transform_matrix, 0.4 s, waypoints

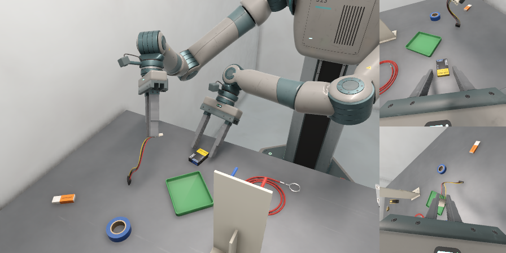R 742 -308 155, 55 36 -76, -30 -76 -58, 21. L 605 -225 24, 67 -7 -74, -11 -99 0, 64. Camera 1181 159 664, -63 -47 -62, -57 82 -5
right matrix: 0.780 -0.299 0.550 0.742 -0.543 -0.760 0.357 -0.308 0.311 -0.577 -0.755 0.155; gripper: 0.021
left matrix: 0.731 -0.107 0.674 0.605 -0.078 -0.994 -0.073 -0.225 0.678 0.001 -0.735 0.024; gripper: 0.064

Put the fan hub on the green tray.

right matrix: 0.780 -0.298 0.550 0.741 -0.543 -0.760 0.357 -0.308 0.311 -0.577 -0.755 0.155; gripper: 0.000
left matrix: 0.731 -0.108 0.674 0.605 -0.079 -0.994 -0.074 -0.225 0.678 0.001 -0.735 0.020
